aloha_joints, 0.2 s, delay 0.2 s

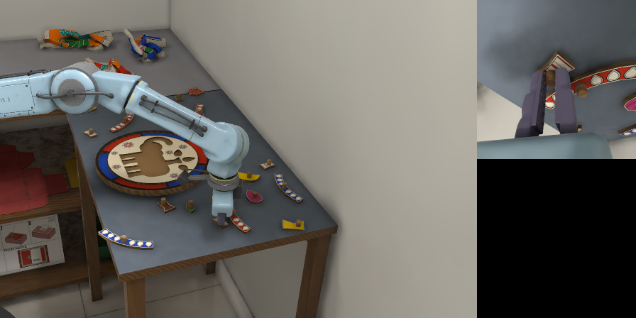R joints 21 71 -15 42 -7 81 -34, 695 -313 24, 0 1 -100, 37 93 1, 11. Torso joints 495. Base. Camera 292 -1278 831, 35 77 -53, 92 -38 6
[0.374, 1.240, -0.268, 0.741, -0.122, 1.409, -0.593, 0.15, 0.495, 0.000, 0.000, 0.000]

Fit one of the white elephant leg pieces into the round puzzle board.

[0.374, 1.224, -0.271, 0.740, -0.130, 1.429, -0.600, 0.00, 0.495, 0.000, 0.000, 0.000]
